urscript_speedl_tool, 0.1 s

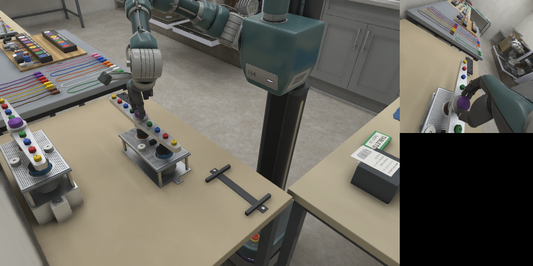R -189 491 763, 1 100 1, -42 -1 91, 29, tips 16 25 125, 24 68 126, 7 69 125, -10 42 56, -22 42 51. Base. Camera 1458, -1 60 80, 100 1 0

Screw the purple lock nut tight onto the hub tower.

speedl(in_tool([-0.005, 0.000, -0.034, -0.01, 0.00, -1.96]), a=5)
rq_move(173)
set_thumb([-0.003, -0.009, -0.004])
set_index([-0.004, 0.010, -0.004])
set_middle([0.000, 0.000, 0.000])
set_ring([0.000, 0.000, 0.000])
set_little([0.000, 0.000, 0.000])
set_base([0.000, 0.000, 0.00])
